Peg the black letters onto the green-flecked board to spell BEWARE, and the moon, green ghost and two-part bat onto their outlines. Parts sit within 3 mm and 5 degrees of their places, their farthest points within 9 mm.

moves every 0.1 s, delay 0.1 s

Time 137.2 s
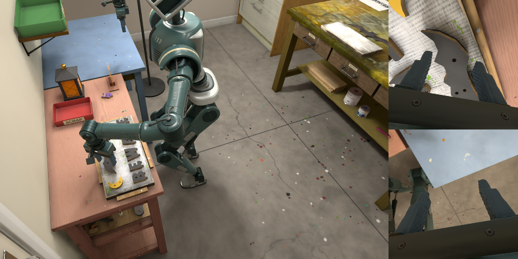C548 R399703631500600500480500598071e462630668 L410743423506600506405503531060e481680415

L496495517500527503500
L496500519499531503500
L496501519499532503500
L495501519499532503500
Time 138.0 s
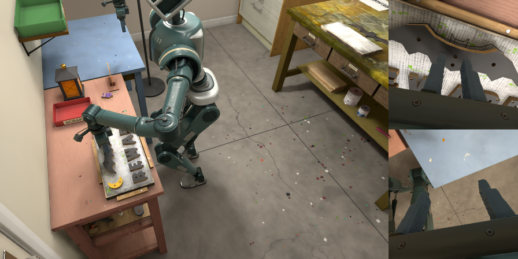C548 R399703631500600500480500598071e462630668 L406741438502600501459500591024e477681415

hold
L500500501
hold
hold
L501504499499499500500
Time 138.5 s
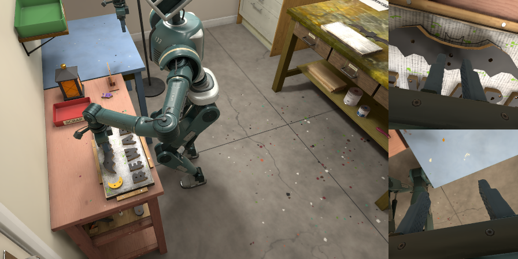C548 R399703631500600500480500598071e462630668 L406741439501600501464500593024e476681415

L502508499498499500500
L502509499499499500500
L500508499
L500508500
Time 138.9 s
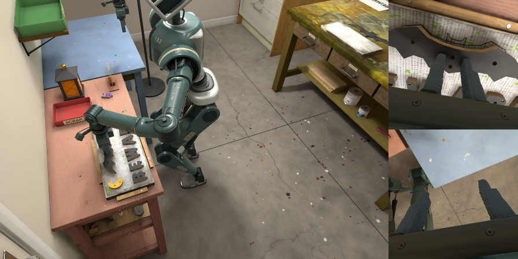C548 R399703631500600500480500598071e462630668 L407744439501600499463501593024e477682415

L500508500
L500509500
L500510500e499499500
L500511500
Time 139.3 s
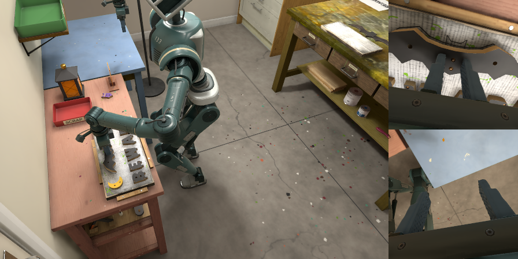C548 R399703631500600500480500598071e462630668 L407746439501600499463501593024e477682416

L500512500
L500511500
L501510500
hold
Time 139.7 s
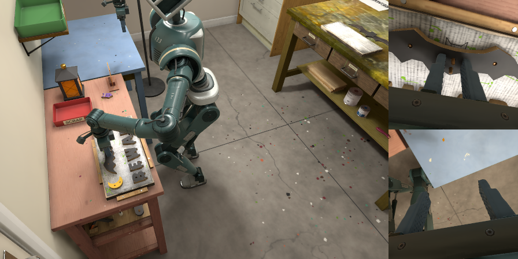C548 R399703631500600500480500598071e462629668 L407749439501600499463501593024e476682416

hold
L500504500
L500498500
L501487500
L500477503499500500531
